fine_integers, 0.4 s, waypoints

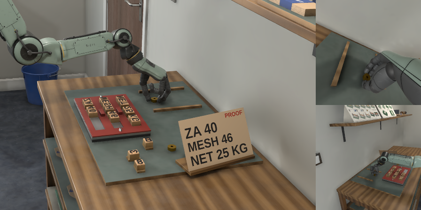R 711 -78 32, 3 -2 -100, 82 -57 3, 23, tips 20 35 149, 31 77 150, 8 77 150, -14 48 80. Base. Camera -223 -1646 819, 47 78 -41, 87 -50 5
71107,-7766,3196,27564,14457,241,2252,1964,3543,14871,3062,7718,14985,828,7692,14955,-1362,4837,7954,0,0,0

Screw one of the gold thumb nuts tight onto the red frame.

71091,-7754,3009,27555,14456,243,358,2165,5322,14275,2956,6917,14747,730,6919,14626,-1362,4840,7455,-1,0,1
